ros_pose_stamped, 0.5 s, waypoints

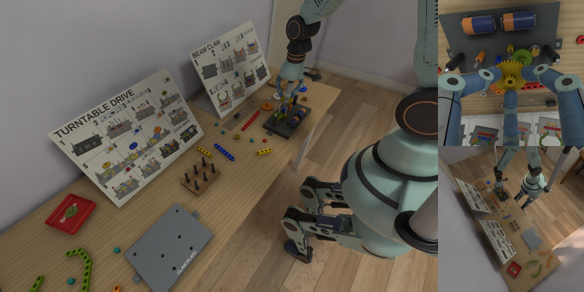R 339 -106 849, 0 0 -100, 61 79 1, 29, tips 0 -22 146, 20 11 147, -20 11 147. Base. Camera 108 572 1355, 44 -48 -76, -79 -62 -6
pose: {position: {x: 0.3389, y: -0.1057, z: 0.8492}, orientation: {x: 0.321, y: 0.947, z: 0.002, w: 0.002}}
gripper: {position: 0.0287}
thumb: {thumb_x: 0.0000, thumb_y: -0.0217, thumb_z: 0.1463}
index: {index_x: 0.0199, index_y: 0.0112, index_z: 0.1468}
middle: {middle_x: -0.0197, middle_y: 0.0110, middle_z: 0.1468}
base: {forward: 0.0000, left: 0.0000, turn_left: 0.000}

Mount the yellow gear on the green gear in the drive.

pose: {position: {x: 0.3296, y: -0.1043, z: 0.8203}, orientation: {x: 0.321, y: 0.947, z: 0.002, w: 0.001}}
gripper: {position: 0.0142}
thumb: {thumb_x: 0.0000, thumb_y: -0.0087, thumb_z: 0.1404}
index: {index_x: 0.0020, index_y: 0.0012, index_z: 0.1378}
middle: {middle_x: -0.0027, middle_y: 0.0011, middle_z: 0.1378}
base: {forward: 0.0000, left: 0.0001, turn_left: 0.000}
